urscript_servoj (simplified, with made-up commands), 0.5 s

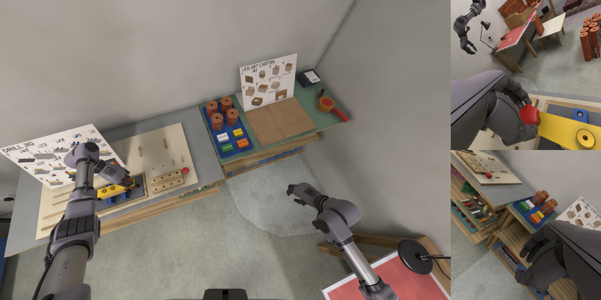R joints -34 41 129 41 -52 -14, 310 -320 188, 0 0 -100, 82 57 0, 22, tips 15 29 124, 22 66 126, 5 65 125, -11 40 66, -27 38 60. L joints 23 37 58 62 -112 -129, 386 509 156, 0 -1 -100, 42 91 0, 33, tips 14 -22 124, 22 -70 126, 5 -69 125, -12 -43 56, -28 -40 51. Torso joints 638. Base. Head 0 66. Camera 220 0 928, 41 0 -91, 0 -100 0
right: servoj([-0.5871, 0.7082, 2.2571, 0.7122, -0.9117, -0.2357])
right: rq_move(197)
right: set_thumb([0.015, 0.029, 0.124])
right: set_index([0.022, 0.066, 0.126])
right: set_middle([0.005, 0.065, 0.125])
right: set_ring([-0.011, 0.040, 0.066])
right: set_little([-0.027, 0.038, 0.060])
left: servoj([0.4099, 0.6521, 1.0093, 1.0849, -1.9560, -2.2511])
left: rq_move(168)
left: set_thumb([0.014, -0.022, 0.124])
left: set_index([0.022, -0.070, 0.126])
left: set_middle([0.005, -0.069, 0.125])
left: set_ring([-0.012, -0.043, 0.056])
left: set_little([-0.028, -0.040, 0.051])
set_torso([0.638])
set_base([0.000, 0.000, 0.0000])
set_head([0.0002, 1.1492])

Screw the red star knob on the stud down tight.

right: rq_move(198)
right: set_index([0.023, 0.067, 0.125])
right: set_little([-0.027, 0.037, 0.059])
left: servoj([0.3522, 0.6940, 1.0664, 1.1951, -1.8709, -2.0859])
left: rq_move(149)
left: set_thumb([0.014, -0.018, 0.124])
left: set_index([0.023, -0.076, 0.126])
left: set_middle([0.005, -0.075, 0.125])
left: set_ring([-0.012, -0.042, 0.057])
left: set_little([-0.027, -0.040, 0.051])
set_base([0.000, 0.000, 0.0002])
